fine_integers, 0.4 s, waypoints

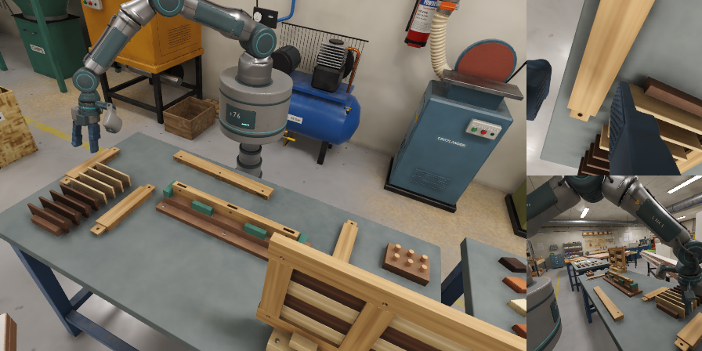R 634 -372 847, 24 4 -97, -11 99 2, 60. Base. Camera 1276 507 1535, -74 -24 -63, -39 92 10
63359,-37180,84703,-1534,28975,463,5971,0,0,0

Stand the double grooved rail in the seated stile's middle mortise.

63871,-36285,82998,145,28742,34,5972,-1,-23,0
